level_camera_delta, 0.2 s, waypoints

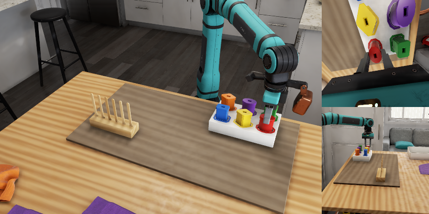R 350 667 839, 0 100 0, 43 0 90, 33. Camera 1652, -2 59 81, 100 4 0

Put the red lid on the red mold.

R500500500500500500515
